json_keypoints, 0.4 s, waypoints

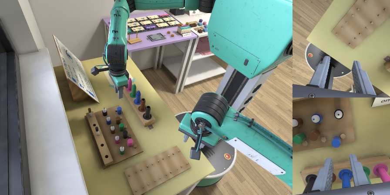R 570 -194 138, -1 0 -100, -8 -100 0, 30. L 478 189 201, -17 -8 -98, 43 -90 0, 40. Base. Camera 812 344 733, -41 -55 -72, -85 53 8
{"right": {"points": [571.0, -194.3, 257.8, 572.3, -169.0, 137.9, 568.4, -218.8, 137.7]}, "left": {"points": [497.6, 198.1, 318.9, 490.7, 162.0, 200.9, 464.9, 215.9, 201.0]}, "base": [0.0, 0.0, 0.000]}

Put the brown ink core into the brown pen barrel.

{"right": {"points": [706.0, -212.0, 234.0, 708.0, -186.9, 114.1, 704.2, -236.7, 114.0]}, "left": {"points": [497.4, 198.7, 319.1, 490.5, 162.4, 201.1, 464.7, 216.3, 201.2]}, "base": [0.1, 0.0, 0.000]}
